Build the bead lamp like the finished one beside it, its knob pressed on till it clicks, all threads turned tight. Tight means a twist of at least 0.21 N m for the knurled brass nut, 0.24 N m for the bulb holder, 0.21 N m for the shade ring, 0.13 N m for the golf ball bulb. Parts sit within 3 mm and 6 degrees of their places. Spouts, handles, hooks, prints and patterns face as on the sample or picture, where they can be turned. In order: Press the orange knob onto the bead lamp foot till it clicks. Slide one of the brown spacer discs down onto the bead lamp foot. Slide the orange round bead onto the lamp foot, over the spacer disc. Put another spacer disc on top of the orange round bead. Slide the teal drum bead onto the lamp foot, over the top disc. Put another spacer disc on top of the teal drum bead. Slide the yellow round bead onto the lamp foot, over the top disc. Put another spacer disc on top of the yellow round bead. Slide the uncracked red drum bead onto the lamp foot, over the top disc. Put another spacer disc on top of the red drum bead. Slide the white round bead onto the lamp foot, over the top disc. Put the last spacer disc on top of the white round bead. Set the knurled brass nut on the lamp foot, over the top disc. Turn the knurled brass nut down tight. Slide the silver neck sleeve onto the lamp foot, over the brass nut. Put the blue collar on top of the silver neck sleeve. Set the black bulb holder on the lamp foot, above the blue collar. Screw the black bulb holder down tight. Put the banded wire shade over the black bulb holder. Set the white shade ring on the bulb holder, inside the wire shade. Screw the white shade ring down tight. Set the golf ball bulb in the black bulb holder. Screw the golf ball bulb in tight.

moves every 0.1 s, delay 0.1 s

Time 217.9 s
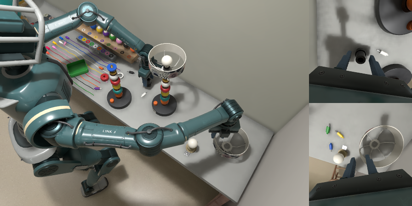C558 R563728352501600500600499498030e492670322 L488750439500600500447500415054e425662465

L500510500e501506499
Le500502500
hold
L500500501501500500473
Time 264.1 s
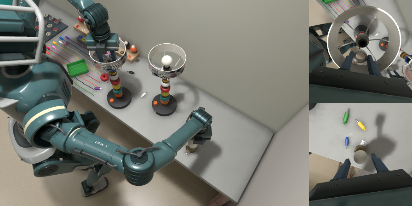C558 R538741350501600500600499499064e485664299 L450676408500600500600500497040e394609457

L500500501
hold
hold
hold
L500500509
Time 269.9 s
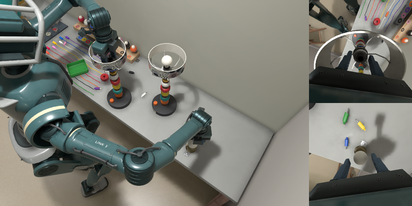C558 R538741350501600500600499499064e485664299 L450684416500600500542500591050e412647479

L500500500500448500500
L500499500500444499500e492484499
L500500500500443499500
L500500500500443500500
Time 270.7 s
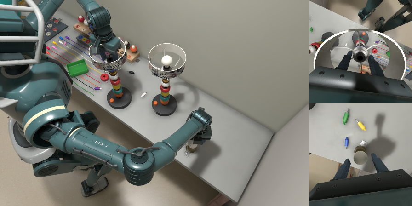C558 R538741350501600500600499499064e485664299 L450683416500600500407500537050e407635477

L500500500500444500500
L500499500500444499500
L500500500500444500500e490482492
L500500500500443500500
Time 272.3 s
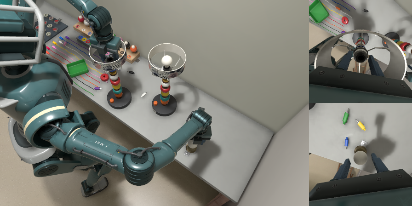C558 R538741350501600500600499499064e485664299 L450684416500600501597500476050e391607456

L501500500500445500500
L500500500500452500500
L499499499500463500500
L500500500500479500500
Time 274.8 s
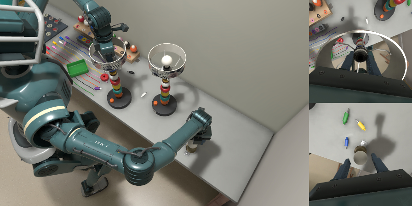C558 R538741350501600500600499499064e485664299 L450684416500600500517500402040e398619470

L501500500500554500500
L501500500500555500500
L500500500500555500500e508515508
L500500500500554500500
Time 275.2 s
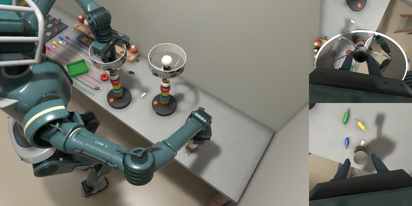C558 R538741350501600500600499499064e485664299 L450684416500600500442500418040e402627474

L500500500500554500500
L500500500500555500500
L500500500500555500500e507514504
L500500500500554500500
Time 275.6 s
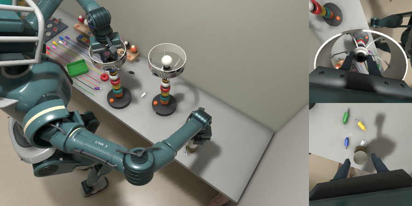C558 R538741350501600500600499499064e485664299 L450684416500600500401500483040e406633477

L500500500500555500500
L500500500500555500500
L500500500500554500500e506513502
L500500500501554500500
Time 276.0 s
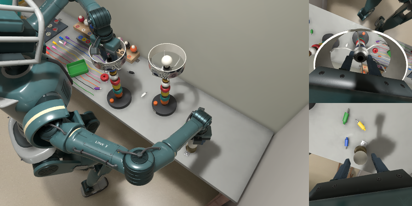C558 R538741350501600500600499499064e485664299 L450684416500600500413500550040e409640478

L500500500501555500500
L500500500500555500500e505510500
L500500500500554500500e500500500
L500500500501546500500
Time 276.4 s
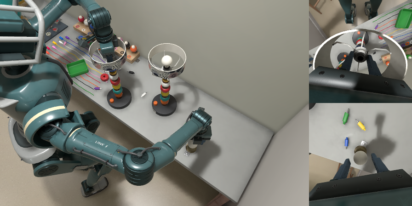C558 R538741350501600500600499499064e485664299 L450684416500600500483500599040e411645479

L500500500501535500510
L500500500500521500500
hold
hold
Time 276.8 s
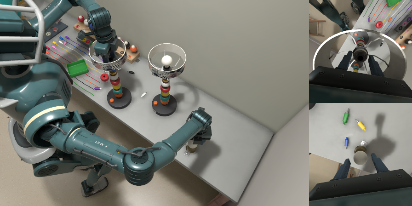C558 R538741350501600500600499499064e485664299 L451684416500600500526500596050e412646479

L500500500501497500500
L500500500500486500500e497493499
L500500500500472500500
L500500500500458500500
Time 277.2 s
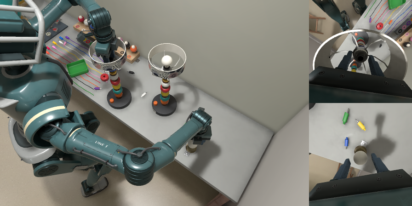C558 R538741350501600500600499499064e485664299 L450684416500600500514500599050e412645479

L500500500500448500500
L500499500500444500500e492484499
L500500500500443500500
L500500500500444499500
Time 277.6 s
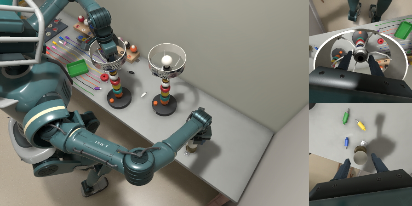C558 R538741350501600500600499499064e485664299 L450684416500600501443500582050e409640478

L500500500500443499500
L500499500499443500500e491483496
L500500500499443500500
L500500500500443500500
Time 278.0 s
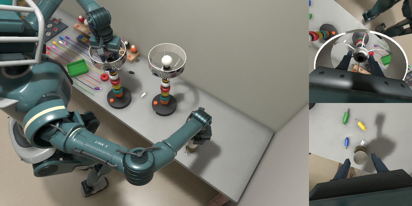C558 R538741350501600500600499499064e485664299 L451684416500600500401500515050e406633477

L500500500500443500500
L500500500500443500500e490481492
L500500500500444500500
L499500500500444500500
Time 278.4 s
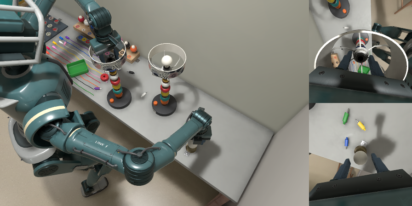C558 R538741350501600500600499499064e485664299 L451684416500600500422500438050e402626474

L500500500500443500500
L500500500500443500500e489481487
L500500500500444500500
L500500500500443500500
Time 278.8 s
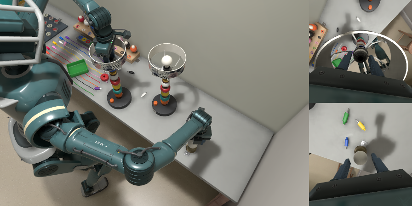C558 R538741350501600500600499499064e485664299 L451684416500600500492500400050e398619470

L500500500500443500500
L500500500500443500500e488481480
L500500499500444500500
L500499500500443500500
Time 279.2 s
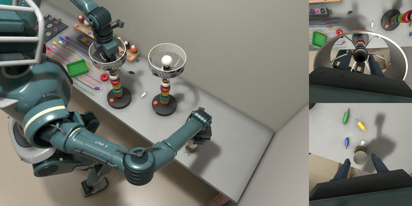C558 R538741350501600500600499499064e485664299 L451684416500600500568500426050e394612463

L500500500500443500500
L500500500500443500500e493490484
L500500500500443500500e498496493
L500500500500443501500
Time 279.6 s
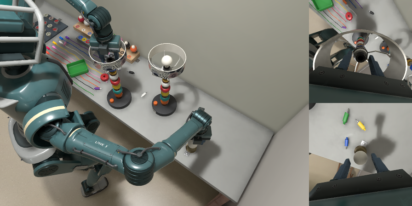C558 R538741350501600500600499499064e485664299 L451684416501600500600499499050e390606455

L500500500500445501500
L500499499500453500500
L500500500500463500500
R500500500 L500500501500479500500
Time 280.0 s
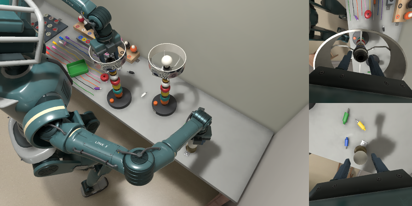C558 R538741350501600500600499499064e485664299 L451684416501600500575499567050e387602448

hold
L499500500
L499501500500500500481
hold
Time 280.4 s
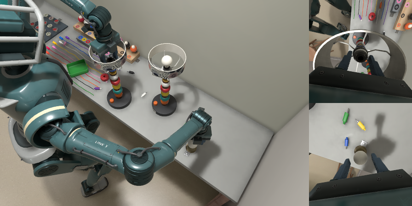C558 R538741350501600500600499499064e485664299 L451684416501600500566500575050e386601445

hold
hold
hold
hold
L500500500500507500497
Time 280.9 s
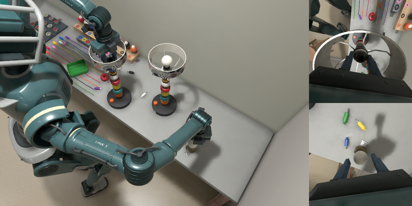C558 R538741350501600500600499499064e485664299 L451684416501600500566499576040e386601445

L500500500500514500500
L500500500500519500500
L500500500500523500509
L500500500500525500500
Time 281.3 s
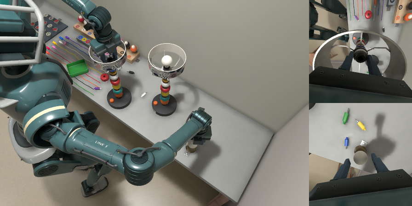C558 R538741350501600500600499499064e485664299 L451684416501600500580499560041e387602448

L500500499500526500500
L500500499500526500500
L500500500500526500500
L500500500500525500500
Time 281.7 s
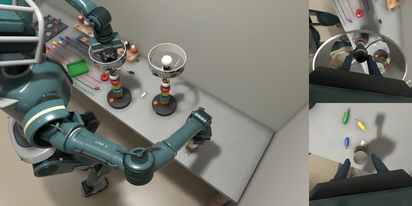C558 R538741350501600500600499499064e485664299 L451684416500600500596499527041e389605453

L500500500500525500500
L500500500500525500500
L500499500500526500500
L500499500500526500500
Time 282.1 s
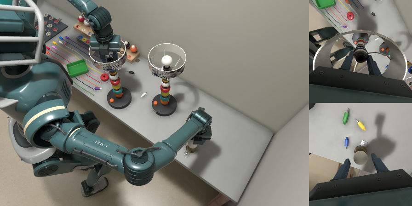C558 R538741350501600500600499499064e485664299 L451684416500600501600500490041e391608458

L500500500500525500500
L500500500500525500500
L500500499500526500500
L500499500500525500500
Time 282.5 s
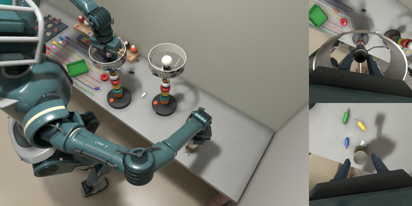C558 R538741350501600500600499499064e485664299 L451684416500600501589500454041e394611462

L500499500500525500500
L500499500500525500500
L500499500500526500500
L500499500500526500500
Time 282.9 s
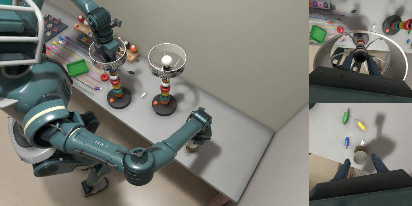C558 R538741350501600500600499499064e485664299 L451684416500600501566500425041e396614466

L500499500500525500500
L500499500500525500500
L500499500500526500500
L500499500500526500500
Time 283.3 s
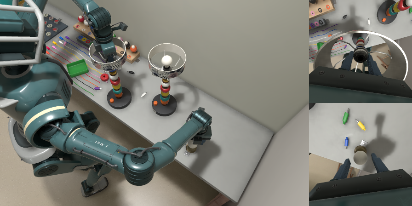C558 R538741350501600500600499499064e485664299 L451684416501600501535500406041e398618469

L500499500500525500500
L500499500500525500500
L500499500500526500500e503506504
L500499500500526500500
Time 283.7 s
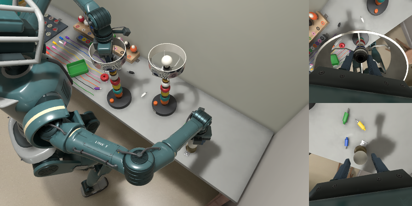C558 R538741350501600500600499499064e485664299 L451684416501600500498500400041e400622472

L500499500500525500500
L500499500500525500500
L500499500500525500500
L500499500500526500500
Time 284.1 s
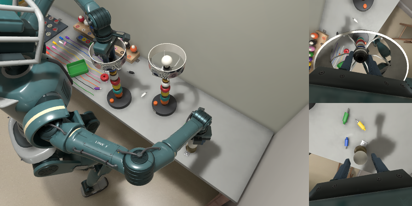C558 R538741350501600500600499499064e485664299 L451684416501600500462501408041e402625473

L500499500500526500500
L500499500500525500500
L500499500500525500500e503505502
L500499500500525500500
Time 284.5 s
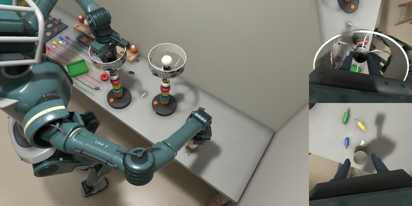C558 R538741350501600500600499499064e485664299 L451684416501600500431501428041e404629475

L500499500500526500500
L500499500500526500500
L500499500500525500500
L500499500500525500500
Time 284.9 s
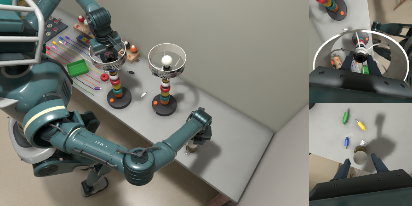C558 R538741350501600500600499499064e485664299 L451684416501600500409501458041e405632476

L500499500500526500500
L500499500500526500500
L500499500501525500500e502504500
L500499500501525500500
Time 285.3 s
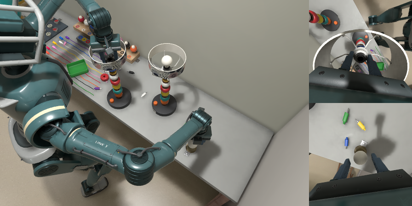C558 R538741350501600500600499499064e485664299 L450684416500600500400500494041e407635477

L500499500500526500500
L500499500500526500500
L500499500500526500500
L500499500500525500500
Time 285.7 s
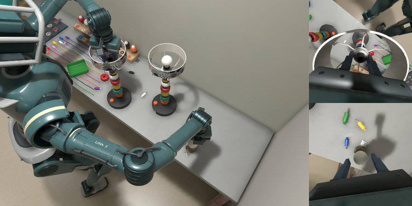C558 R538741350501600500600499499064e485664299 L450684416501600501405500531041e408638478

L500499500500525500500
L500499500500525500500
L500499500500526500500e502503500
L500499500500526500500
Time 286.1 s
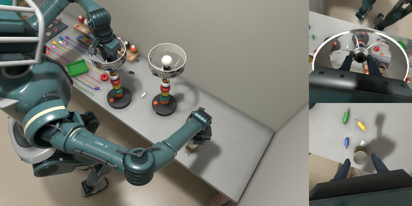C558 R538741350501600500600499499064e485664299 L450684416501600500422500563041e410641478

L500499500500525500500
L500499500500525500500
L500499500500526500500
L500499500500526500500
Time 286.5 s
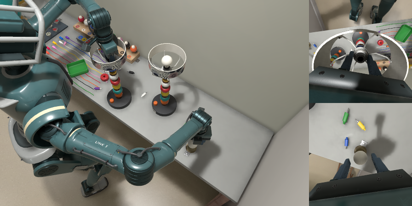C558 R538741350501600500600499499064e485664299 L450684416501600500451500587041e411643479

L500499500500525500500
L500499500501521500500e502502499
L500499500500517500500e499496499
L500499500500510500500
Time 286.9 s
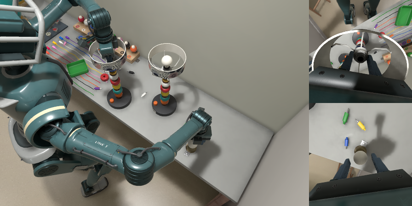C558 R538741350501600500600499499064e485664299 L450684416501600500482500598041e412646479

hold
hold
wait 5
L500498500500500500510
hold
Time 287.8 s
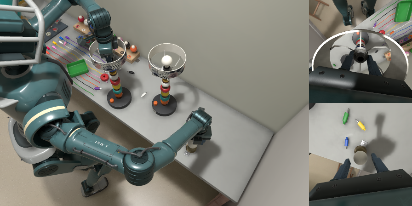C558 R538741350501600500600499499064e485664299 L450684416500600500488500599041e411645479

L500499500
hold
L500501500500493500500
L500500500500480500500
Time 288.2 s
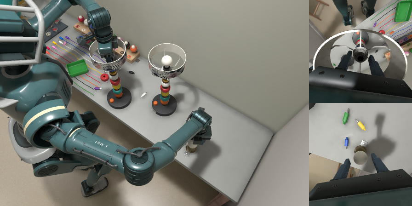C558 R538741350501600500600499499064e485664299 L450684416501600500487500599051e411645479

L500500500500466500500
L500500500500455500500e494486498
L500500500500448500500
L500500500500446500500
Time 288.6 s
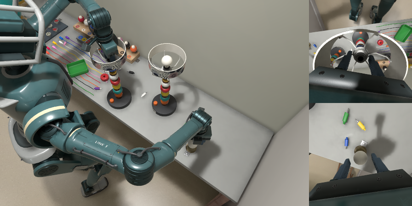C558 R538741350501600500600499499064e485664299 L450684416500600500439500579051e410641478

L500500500500446500500
L500499500500445500500e492483496
L500499500500445500500
L500500500500445499500
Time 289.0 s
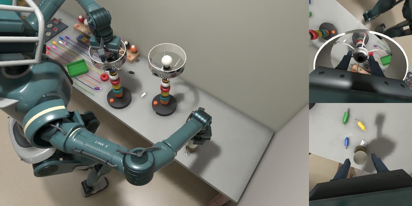C558 R538741350501600500600499499064e485664299 L450684416500600501401500512051e407635477

L500500500500446499500
L500500500499446500500e490483494
L500500500499446500500
L500500500500445500500
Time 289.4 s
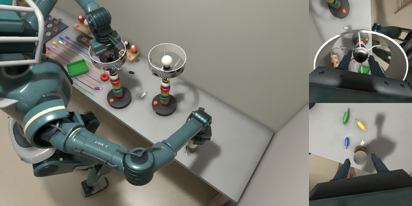C558 R538741350501600500600499499064e485664299 L451684416500600500421500438051e404629475

L500500500500445500500
L500500500500446500500
L500500500500446500500e490481488
L500500500500446500500
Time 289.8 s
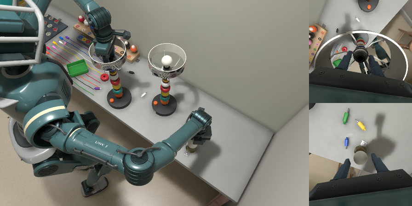C558 R538741350501600500600499499064e485664299 L451684416500600500488500401051e400622472

L500499499500446500500
L500500500500446500500
L500500500500445500500e489482482
L500500500500445500500
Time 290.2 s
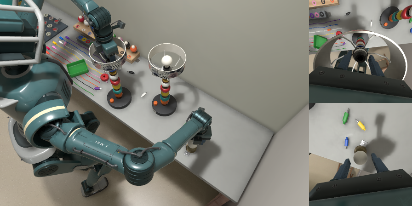C558 R538741350501600500600499499064e485664299 L451684416501600500562500422051e396615466

L500499499500446500500
L500500500500446500500
L500500500500450500500
L500500500500459500500e494492486
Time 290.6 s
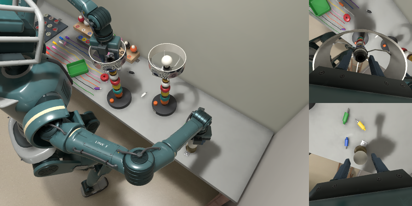C558 R538741350501600500600499499064e485664299 L451684416501600500599499488051e391608458

L500499500500472500500e499498496
L500500500500487501500
hold
L500500500500500500500
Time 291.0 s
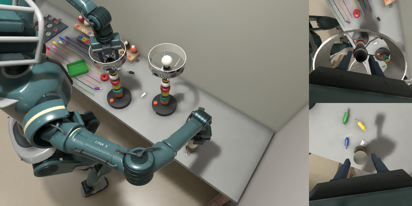C558 R538741350501600500600499499064e485664299 L451684416500600500598500522051e390606455

L500500500500500500480
hold
hold
hold
